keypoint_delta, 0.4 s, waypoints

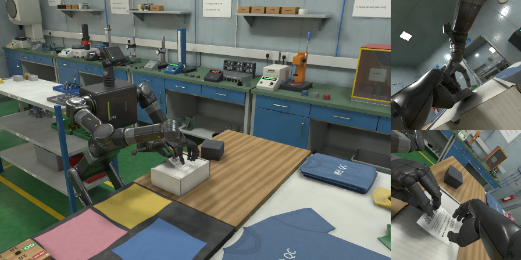R -40 713 1424, 7 100 -2, 60 -3 80, 34, tips 15 22 124, 21 71 125, 4 71 126, -13 72 121, -28 74 110. L -105 719 1468, 72 48 -50, -40 88 27, 0, tips 15 -42 124, 22 -52 125, 4 -54 125, -13 -49 122, -28 -50 109. Base. Camera 1659, 0 36 93, 100 -1 0

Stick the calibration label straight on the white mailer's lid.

R500517502499499498499499498t500500500i500500500m500500500r500500500l500500500 L500500500t502491497i499506498m500503498r500500500l500500500 B500500500
